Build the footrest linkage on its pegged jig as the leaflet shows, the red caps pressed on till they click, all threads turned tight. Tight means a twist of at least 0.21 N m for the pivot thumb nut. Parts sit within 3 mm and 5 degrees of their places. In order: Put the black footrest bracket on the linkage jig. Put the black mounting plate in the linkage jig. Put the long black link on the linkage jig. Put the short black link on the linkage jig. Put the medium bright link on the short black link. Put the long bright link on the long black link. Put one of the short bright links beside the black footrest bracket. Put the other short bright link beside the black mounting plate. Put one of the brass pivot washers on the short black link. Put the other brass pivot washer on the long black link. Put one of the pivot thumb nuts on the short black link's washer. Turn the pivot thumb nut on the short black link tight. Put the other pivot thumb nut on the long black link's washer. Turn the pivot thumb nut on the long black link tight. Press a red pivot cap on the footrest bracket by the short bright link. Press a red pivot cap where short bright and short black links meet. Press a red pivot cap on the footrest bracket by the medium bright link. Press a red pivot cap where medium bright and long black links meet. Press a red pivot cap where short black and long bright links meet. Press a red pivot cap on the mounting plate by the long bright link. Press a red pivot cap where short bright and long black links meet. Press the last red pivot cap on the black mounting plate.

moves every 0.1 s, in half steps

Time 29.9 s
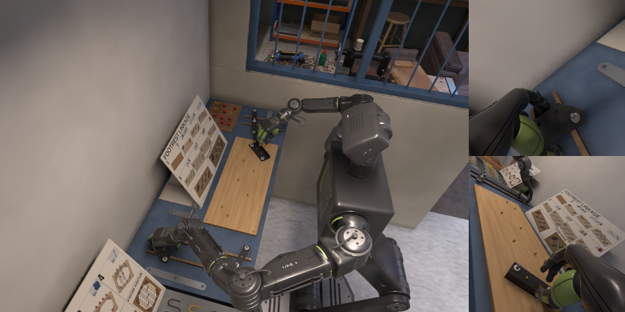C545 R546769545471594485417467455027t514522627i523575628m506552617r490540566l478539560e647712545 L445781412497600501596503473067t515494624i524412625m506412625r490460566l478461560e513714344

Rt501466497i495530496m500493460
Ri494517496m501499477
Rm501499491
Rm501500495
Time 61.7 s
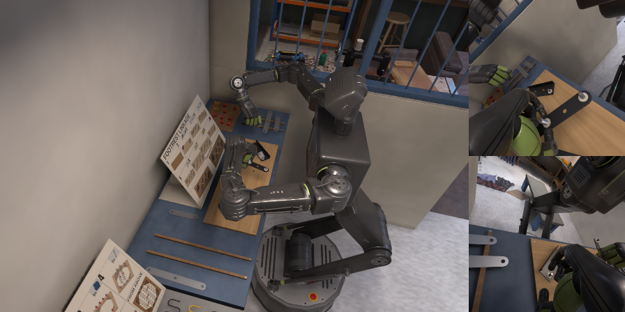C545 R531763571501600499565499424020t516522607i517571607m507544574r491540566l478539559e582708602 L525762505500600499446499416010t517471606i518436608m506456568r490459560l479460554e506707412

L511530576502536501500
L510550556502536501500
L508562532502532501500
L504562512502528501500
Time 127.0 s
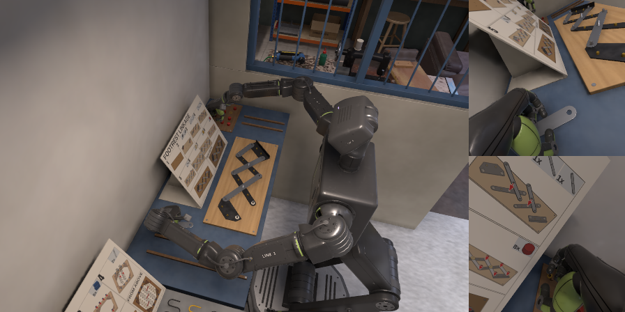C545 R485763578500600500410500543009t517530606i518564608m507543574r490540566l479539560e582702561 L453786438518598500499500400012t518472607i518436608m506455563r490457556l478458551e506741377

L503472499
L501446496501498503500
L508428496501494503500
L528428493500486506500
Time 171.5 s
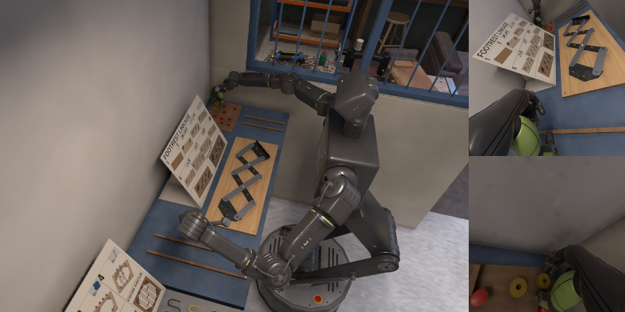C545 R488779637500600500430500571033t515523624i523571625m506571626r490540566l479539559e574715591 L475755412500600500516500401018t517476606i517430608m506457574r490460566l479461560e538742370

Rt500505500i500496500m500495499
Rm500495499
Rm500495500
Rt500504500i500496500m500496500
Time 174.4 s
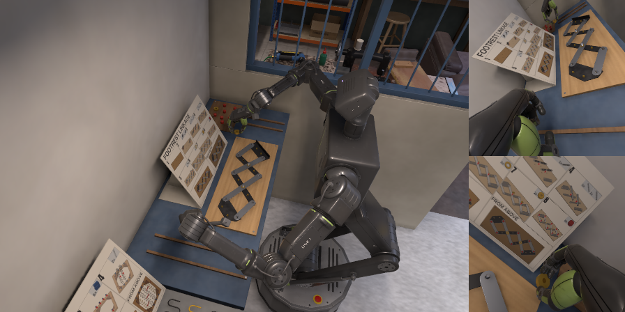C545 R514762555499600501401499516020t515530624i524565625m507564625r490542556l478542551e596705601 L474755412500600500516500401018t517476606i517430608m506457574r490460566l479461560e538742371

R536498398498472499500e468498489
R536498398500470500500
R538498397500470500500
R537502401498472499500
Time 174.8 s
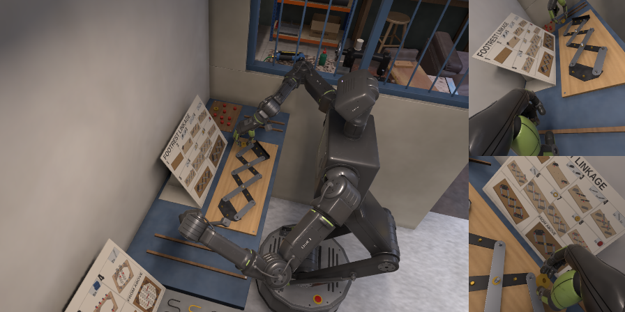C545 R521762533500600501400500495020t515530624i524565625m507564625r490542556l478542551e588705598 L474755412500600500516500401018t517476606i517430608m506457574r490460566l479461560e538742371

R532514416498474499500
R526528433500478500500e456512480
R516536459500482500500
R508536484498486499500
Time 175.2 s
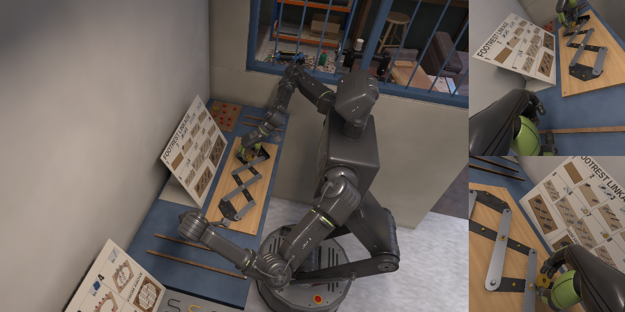C545 R526767518500600501402500478020t515530624i524565625m507564625r490542556l478542551e579708594 L474755412500600500516500401018t517476606i517430608m506457574r490460566l479461560e538742371

R503522497
R501506503
hold
hold
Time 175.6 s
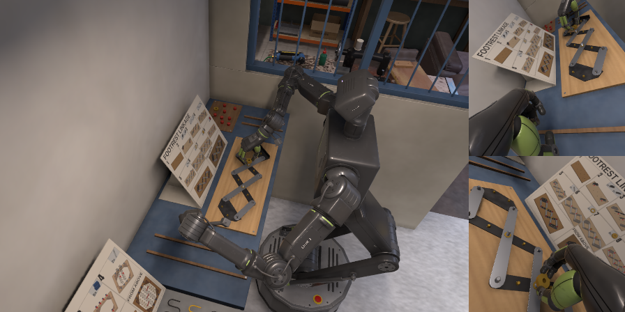C545 R526770518500600500403500475020t515530624i524565625m507564625r490542556l478542551e579709594 L474755412500600500516500401018t517476606i517430608m506457574r490460566l479461560e538742371

R502498501
hold
hold
R503498503
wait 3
R500500500
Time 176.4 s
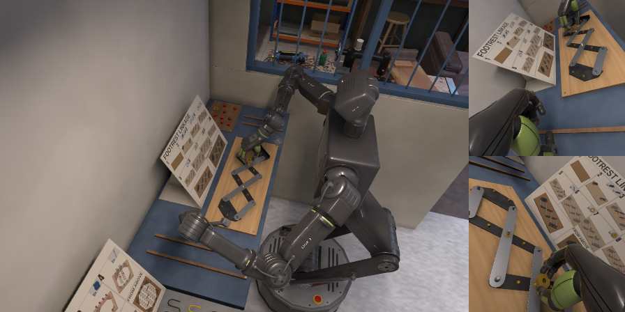C545 R526770518500600500403500475020t515530624i524565625m507564625r490542556l478542551e579709594 L474755412500600500516500401018t517476606i517430608m506457574r490460566l479461560e538742371

R501502503502500501500
R501504503
R501504503
R501504503t501515496m499491496r500501500
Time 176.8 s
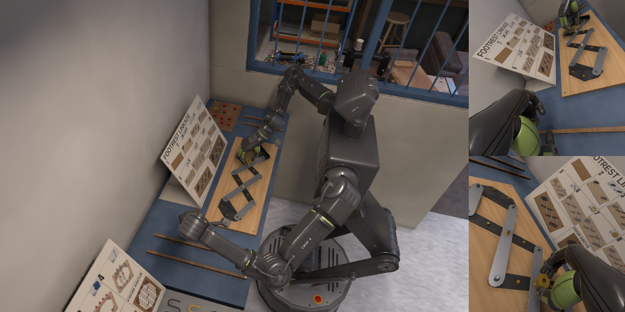C545 R526771518500600501403500475020t515530624i524565625m507564625r490542556l478542551e579710594 L474755412500600500516500401018t517476606i517430608m506457574r490460566l479461560e538742371

R502506501
R502506501
R502506501
R502508501
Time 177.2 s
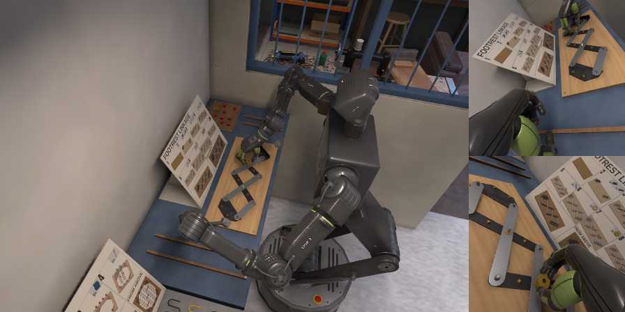C545 R526773518500600501403500475020t515529624i523564625m506563625r490543556l478542551e579711594 L474755412500600500516500401018t517476606i517430608m506457574r490460566l479461560e538742371

R502508501
R502508501
R502506501
R502498501i499493498m500493497
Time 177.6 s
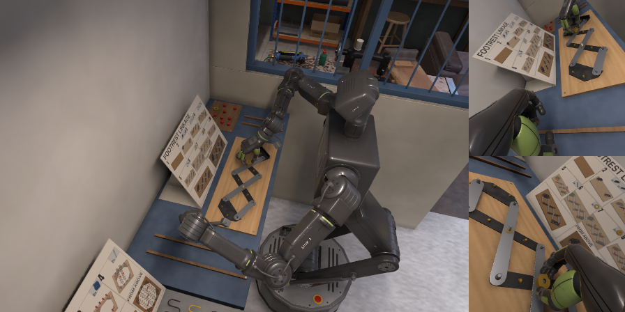C545 R526775518500600501403500475019t515529624i523564625m506563624r490543556l478542551e579712594 L475755412500600500516500401018t517476606i517430608m506457574r490460566l479461560e538742371

hold
hold
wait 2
R502498501
R502498501500504500500
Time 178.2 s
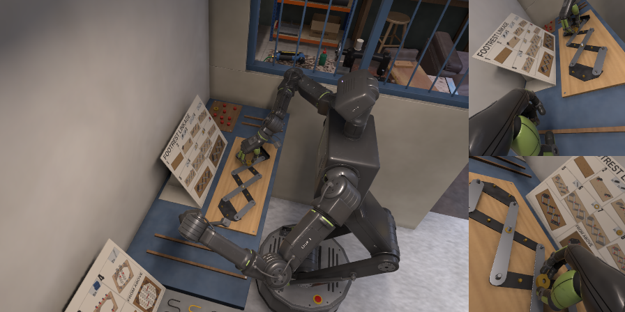C545 R526774518500600501403500475020t515529624i523564625m506563624r490543556l478542551e579712594 L474755412500600500516500401018t517476606i517430608m506457574r490460566l479461560e538742371

R502498501500528500500
R502498501500556500500
R502498501500568500500
R502498501502566501500e442518460
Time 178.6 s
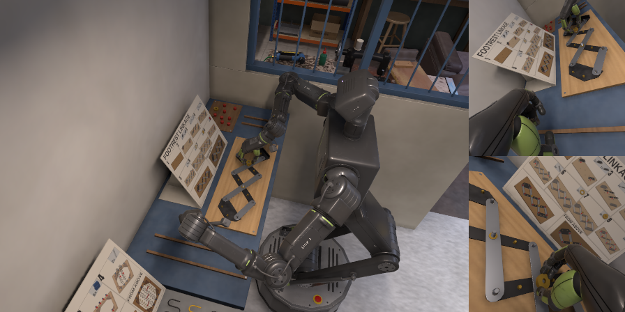C545 R526774518500600500400500509020t515529624i523564625m506563624r490543556l478542551e572716590 L474755412500600500516500401018t517476606i517430608m506457574r490460566l479461560e538742371

R502498501502542501500
hold
hold
hold
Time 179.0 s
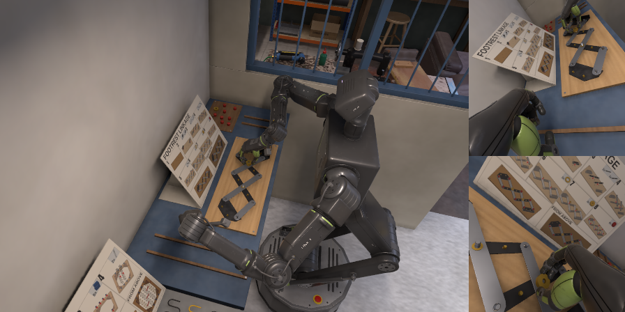C545 R526774518500600501404500527020t515529624i523564625m506563624r490543556l478542551e567717586 L474755412500600500516500401018t517476606i517430608m506457574r490460566l479461560e538742371

Rt502512497i499495499m500495499
Rt500504499i500498500m500498500
R502496501t500499500i500501500m500501500
Rt500497500i500503500m500503500
Rt500495500i500505500m500505500
Rt500494500i500506500m500506500r500498503l500498504
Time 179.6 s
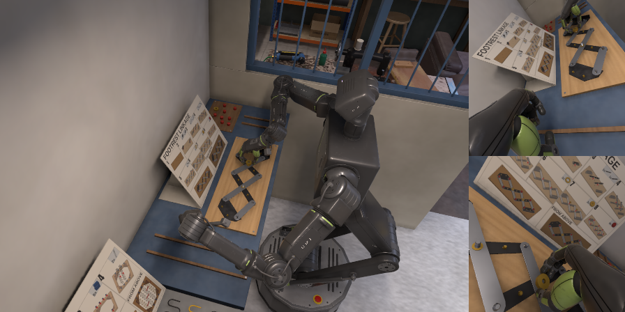C545 R526774518500600501404500527026t514526624i524568625m506566625r490543556l478542551e567717586 L474755412500600500516500401018t517476606i517430608m506457574r490460566l479461560e538742371

Rt500496500i500503500r500497504l500499503
Rr500499505l501498506
R500500500t501500500r500500503l501500503
R483504488497490501500r500500502l500500503
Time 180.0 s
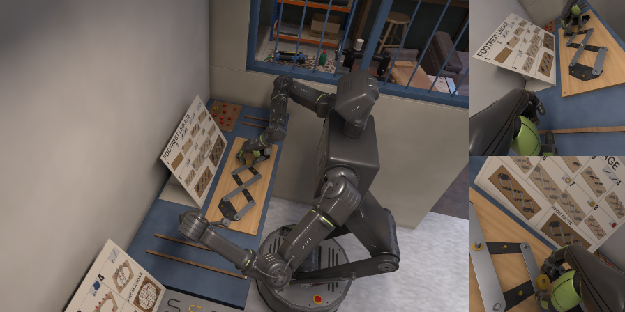C545 R526774518500600501404500527034t514522624i524571625m506571625r490541561l478540556e567717586 L474755412500600500516500401018t517476606i517430608m506457574r490460566l479461560e538742371

R468508476497480501500r500500502l500500502
R464504481500476500500i500501500r500500502
R468500495500476500500r500500502
R474498514499476502500r500500502l501500501
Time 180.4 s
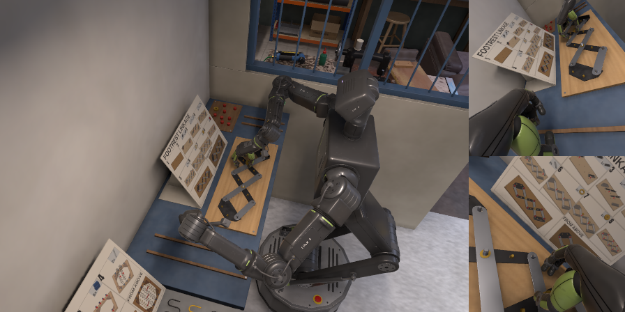C545 R519775515501600500401500511035t516521625i524571625m506571625r490541564l478540558e566716585 L474755412500600500516500401018t517476606i517430608m506457574r490460566l479461560e538742371

R483498530499476502500t498502500r500500502
R499498540499476502500
R515500541500476500500t491501499r500499501l500499501
R530502530500476500500t490495500
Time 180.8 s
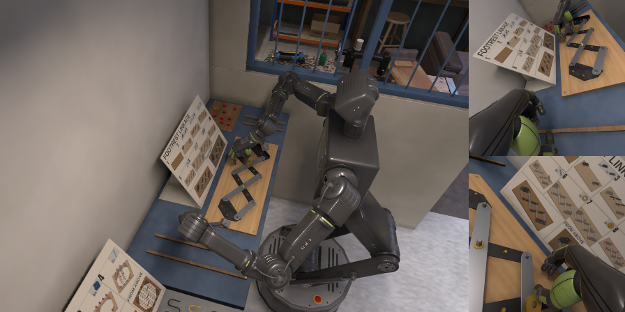C545 R517775520499600500400499493025t518531623i524572625m506571625r490541566l479539559e574714591 L474755411500600500517500401018t517476606i517430608m506457574r490460566l479461560e538742370

R538504511500474500500t492490501
R539500486498474499500t497490501
R530498468500476500500t501497501e496494499
R516498459500476500500t503500500e480490491
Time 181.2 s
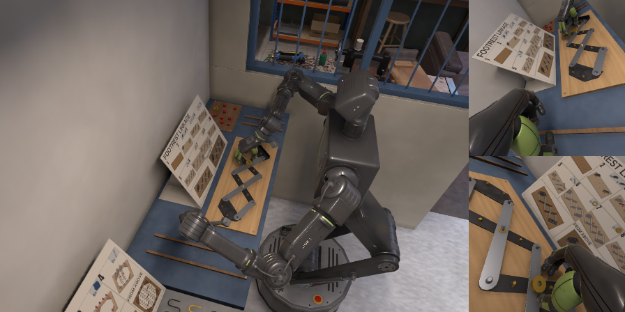C545 R524776519500600500403500475036t511520624i524572625m506571625r490540566l478539560e579713594 L475755412500600500516500401018t517476606i517430608m506457574r490460566l479461560e538742371

R501498456500476500500t504502500e471496486
R487498466500476500500t504504500e472494484
R478498479500476500500e481494489
R473498499500476500500t501505500e494490498
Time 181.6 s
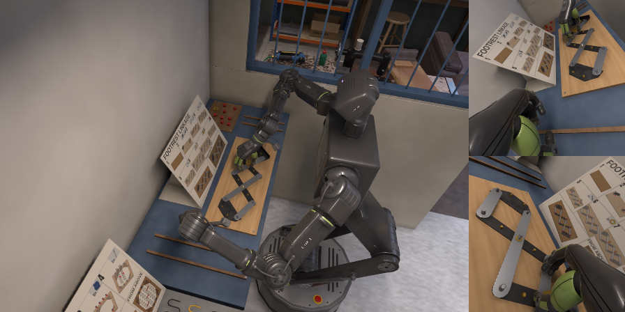C545 R522776511500600500409500458037t517520625i524572625m506571625r490540566l478539560e573711591 L474755412500600500516500401018t517476606i517430608m506457574r490460566l479461560e538742371

R471498515500476500500e504482506
R478498533500476500500t496504499
R489500543499476502500t492501499
R509502539499476502500t490495500
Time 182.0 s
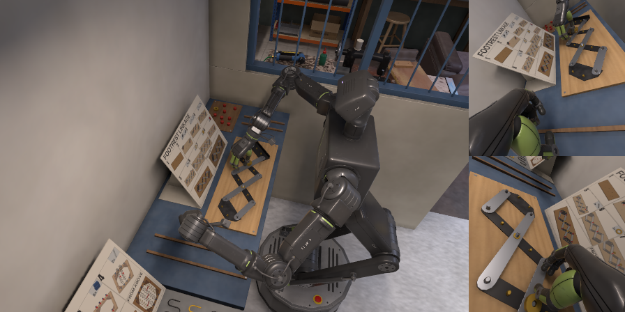C545 R517775515500600500419500442025t520532623i524572625m506571625r490540566l478539560e576708592 L474755411500600500517500401018t517476606i517430608m506457574r490460566l479461560e538742371

R526502528500476500500t492491501
R540500508500474500500t495489502
R546500489498474499500t499491501
R537500473500476500500t502496501
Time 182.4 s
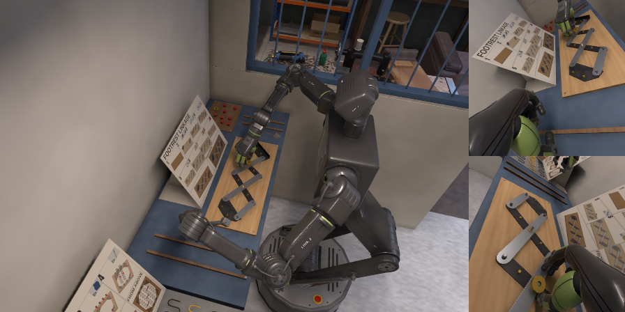C545 R524776517500600500431500428036t510521624i524572625m506571625r490540566l478539560e581706595 L475755412500600500516500401018t517476606i517430608m506457574r490460566l479461560e538742371

R525498464500476500500t504499500
R509498463500476500500t505502500
R492498470500476500500t504503500e462488480
R476498483500476500500t502505500
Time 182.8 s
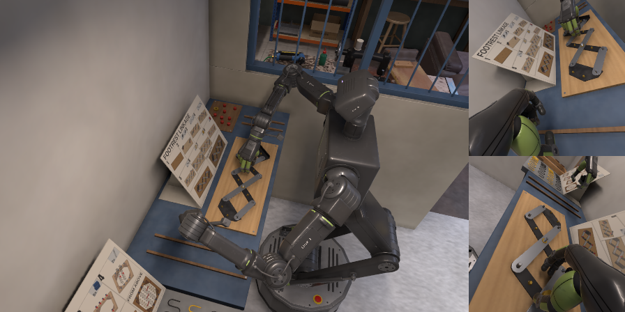C545 R526776510500600500445500417038t516518625i524572625m506571625r490540566l478539560e576705592 L475755412500600500516500401018t517476606i517430608m506457574r490460566l479461560e538742371

R467498497500476500500t500505500
R467500516500476500500t496506500
R470500530499476502500t491504500
R487500538499476502500
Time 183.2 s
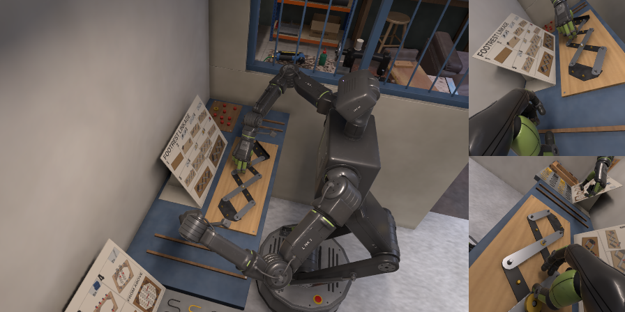C545 R520775511500600500460500408025t522532623i524572625m506571625r490540566l478539560e572705590 L475755411500600500517500401018t517476606i517430608m506457574r490460566l479461560e538742371

R510504537500474500500t489491501
R532502528500474500500t493489501
R548500515500476500500t496491500
R548498496500476500500t500494500
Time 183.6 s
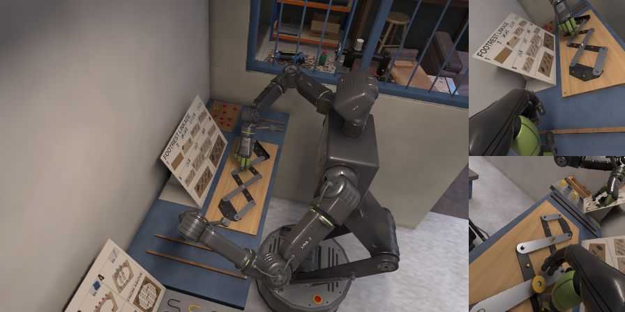C545 R525776516499600500478500402035t509521624i524572625m506571625r490540566l478539560e576707593 L474755412500600500516500401018t517476606i517430608m506457574r490460566l479461560e538742371

R543500481501476498500t502497500
R527500471501476498500t504500500e479498488
R509498469500476500500t504503500
R488498473500476500500t503506500
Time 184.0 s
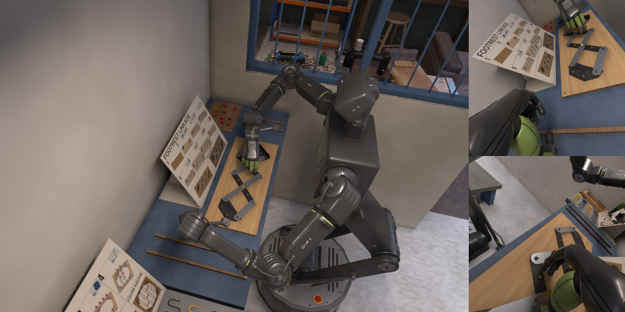C545 R531776511500600500496500400042t514514625i524572625m506571625r490540566l478539560e573707591 L474755412500600500516500401018t517476606i517430608m506457574r490460566l479461560e538742371

R474498478500476500500t501509500
R463498491499476502500t497510499
R459498507499476502500t492509499
R466500524499474502500t486504499
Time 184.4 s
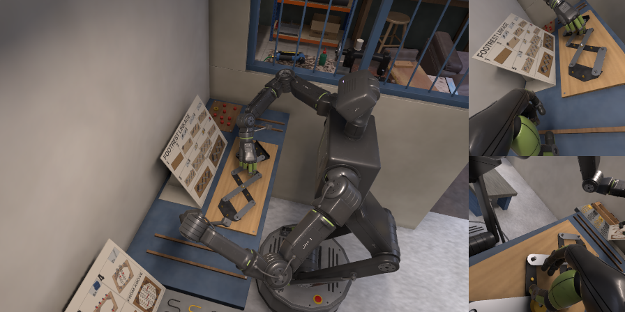C545 R527776509501600500513500401027t529530623i524572625m506571625r490540566l478539560e567709586 L475755412500600500516500401018t517476606i517430608m506457574r490460566l479461560e538742371

R477500536499474504500t483496501
R502506549500474500500t485487502
R522504552500476500500t493487502e520498515
R522498533500486500500t498489502
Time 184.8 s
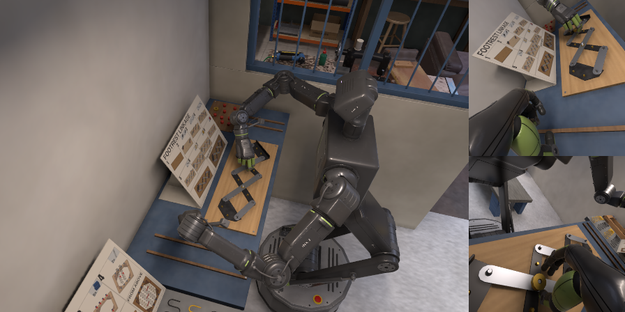C545 R525776517500600500531500405032t509525623i524572625m506571625r490540566l478539560e568711587 L474755412500600500516500401018t517476606i517430608m506457574r490460566l479461560e538742371

Rt504496501
Rt506500500
R498500499500500500500t506502500
hold
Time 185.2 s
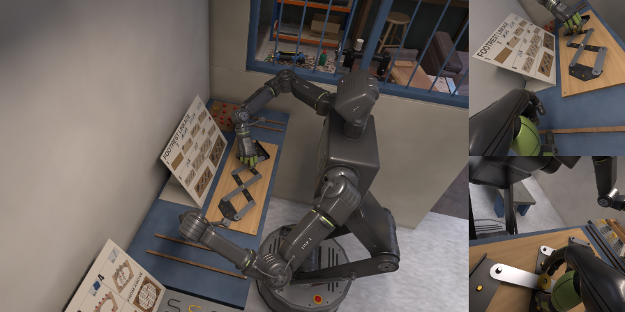C545 R526776518500600500533500406035t513521624i524572625m506571625r490540566l478539560e569710588 L474755412500600500517500401018t517476606i517430608m506457574r490460566l479461560e538742371

hold
R524498493
R542496483
R538498475
